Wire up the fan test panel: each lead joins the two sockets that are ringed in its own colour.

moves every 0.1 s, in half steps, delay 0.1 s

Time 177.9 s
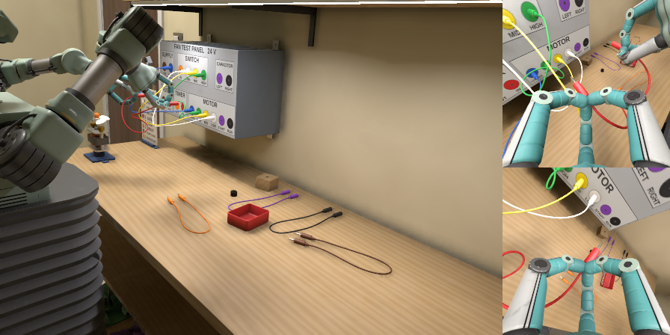C519 R437565586560572535569477431000t500490633i505502631m493506634e437511502 L407565612590543493512461409001t500511632i505498629m492495632e288556612

B505557541
B506555540
B505551537
B504544533
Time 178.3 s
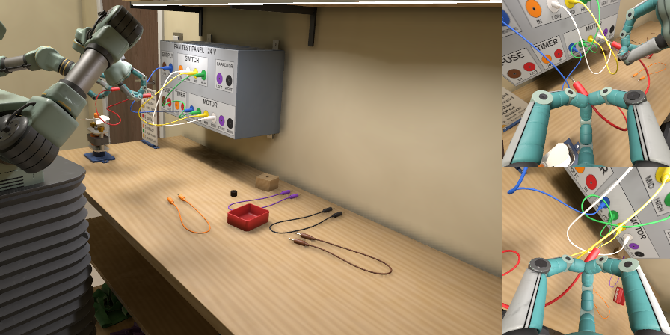C519 R409565614556572542576476440000t500490633i505502631m493506634e420510530 L376565636590543504522461411001t500511632i505498629m492495632e259556622

B504534525
B503523517
hold
hold
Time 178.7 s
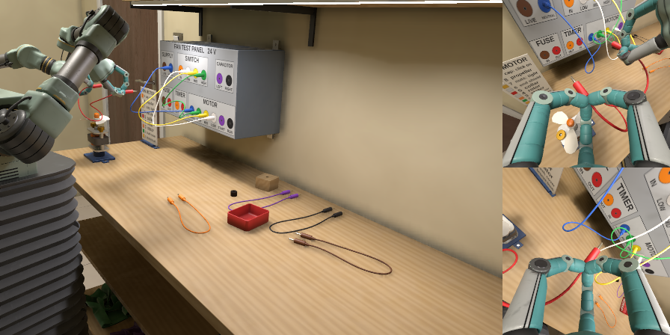C519 R392565628553572545580476445000t500490633i505502631m493506634e408510547 L358565649590543509528461412001t500511632i505498629m492495632e240556627

hold
hold
hold
hold
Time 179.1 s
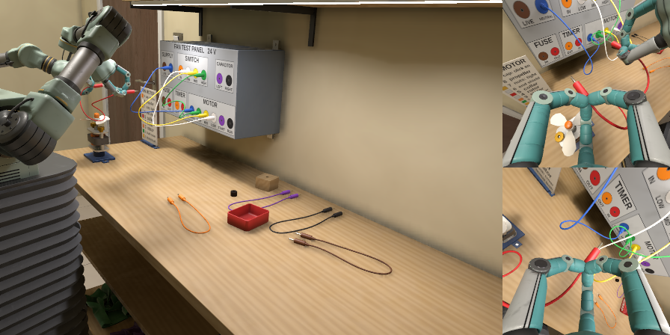C519 R394565627552572546580477445000t500490633i505502631m493506634e408510547 L360565647590543510528461412001t500511632i505498629m492495632e240556627

hold
hold
hold
hold
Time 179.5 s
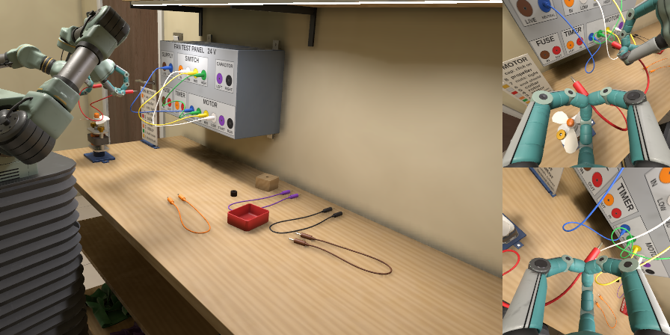C519 R393565628553572545580476445000t500490633i505502631m493506634e407511547 L359565648590543510528461412001t500511632i505498629m492495632e240556627

hold
hold
hold
hold
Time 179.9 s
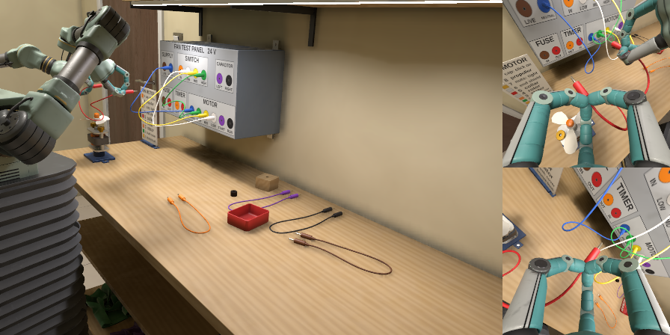C519 R393565628553572545580476445000t500490633i505502631m493506634e407510547 L359565648590543509528461412001t500511632i505498629m492495632e240556627

R506516499503500501500 L520488499
R513538503504500503500 L539482503501500502500
R521568507507500505500 L565492510
R532584511511502508500 L581514516500500504500
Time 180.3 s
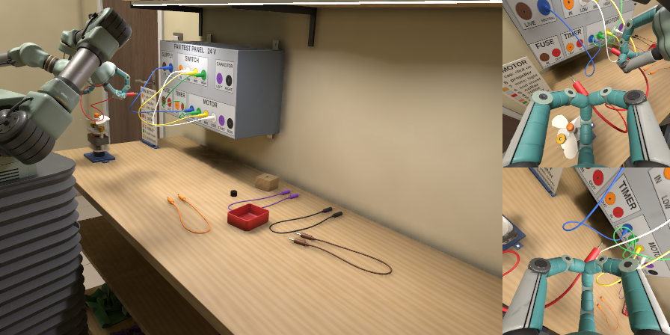C519 R394569628552572546580478445000t500490633i505502631m493506634e408512548 L362564648590543509528461412001t500511632i505498629m492495632e242554628

R548584521514502511500 L584550516501500506500
R563568533517502512500 L579576519499500507500
R580536550517500512500 L579584528501498506500
R593512561515500513500 L586574542501498506500e591508535
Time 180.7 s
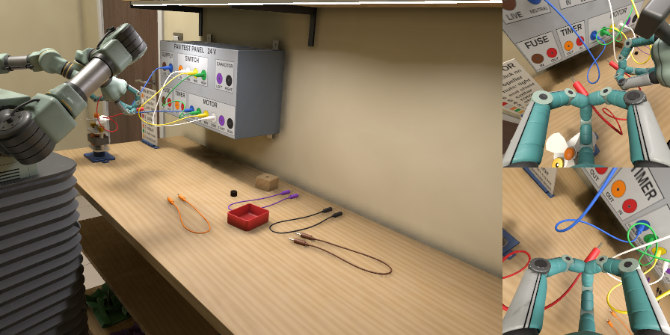C519 R403582633548571552581487442000t500490633i505502631m493506634e417521551 L376573652588547509529462412001t500511632i505498629m492495632e254552634

R600496571512500510500 L595552556501498506500e606504534
R600494571 L600534567e616508532
R586494562505500502500 L601518573t500493496i493504496m510506493e618514526
R569494549 L596508573t500492495i492504495m511507492
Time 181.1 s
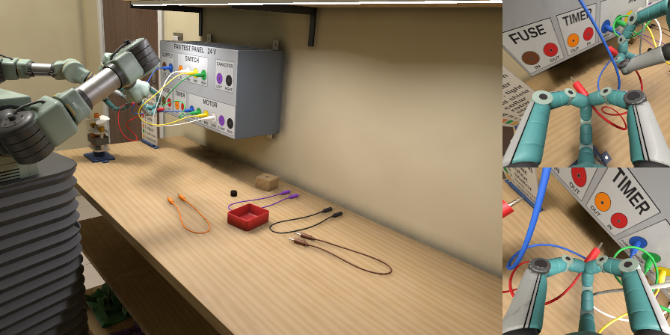C519 R419583645545570555581495442000t500490633i505502631m493506634e426529551 L392582662586550510531463413001t500511632i505498629m492495632e270553639

R546494535 L584500561500500500500t500491494i490505493m513508490
R531496522 L568496547t500490493
R516496510 L547496532
R508496503 L533496522t500491494i491504494m512507491
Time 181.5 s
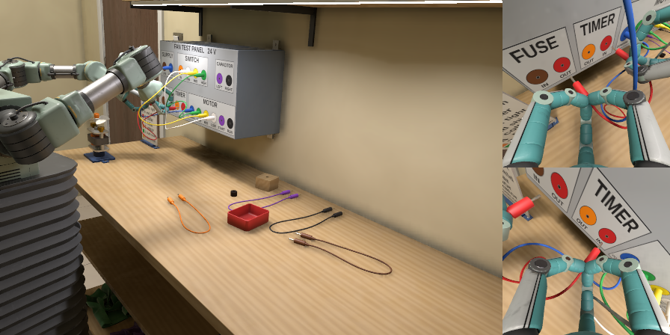C519 R427583652545570556581495442000t500490633i505502631m493506634e427534553 L406583673586550509531463413001t500511632i505498630m492495632e288556642

L519496511t500493495i493503496m510506492
L509496505
hold
hold
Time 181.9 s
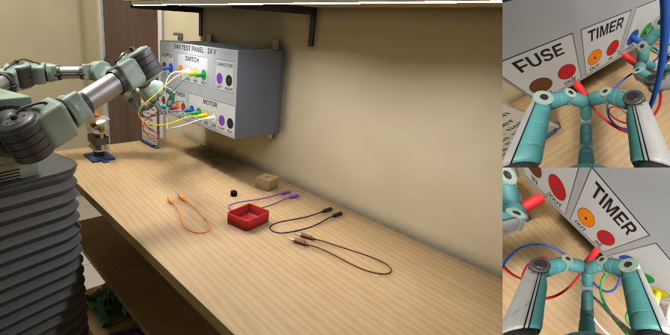C519 R428583652545569556581495442000t500490633i505502631m493506634e427534553 L410583675586550509531463413001t500510633i505498630m492495633e294557642

hold
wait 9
R504494500498500501500 L504494500500498500500
R509494505 L511492504500496500500
R511494508 L514492506
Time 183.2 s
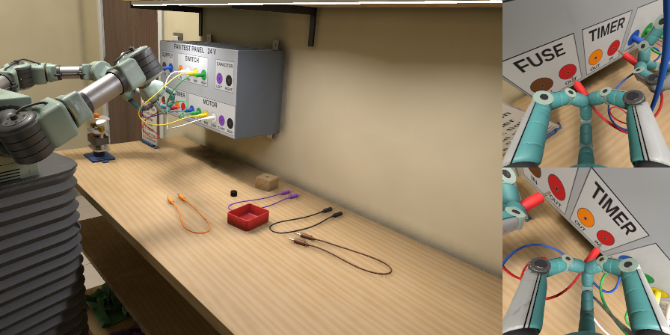C519 R428583652545570556581495442000t500490633i505502631m493506634e427534553 L410583676586550510531463413001t500510633i505498630m492495633e294557642

R512496505 L514494506
R511500504 L511498504
R510502502 L509502500
R509504500 L506504499
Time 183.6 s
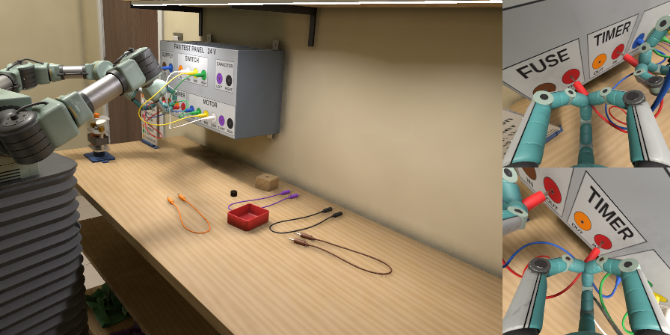C519 R430583654545570556581495442000t500490633i505502631m493506634e427535554 L412583677586550511533463413001t500510633i505498630m492495633e297557642

R506504499 L506504499
R506502499 L506502499
R506500499 L506500499
R507496501 L507496501
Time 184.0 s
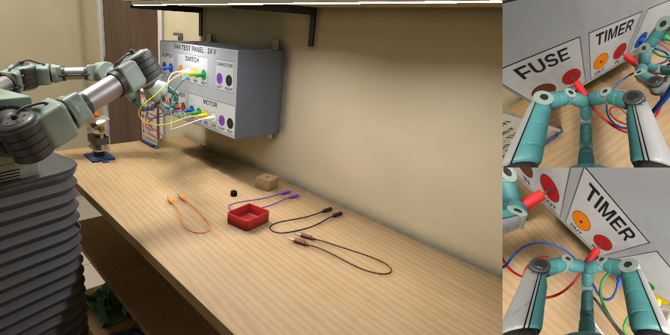C519 R431584655545570556581495442000t500490633i505502631m493506634e427536554 L413584678586550511533463413001t500510633i505498630m492495633e298558642

R506492504 L505492502
L504492500
Ri491496494m512491490 Lt500492495i492504495m511507492
Rt500510493i490495493m513490488 Lt500493495i493503495m510506492
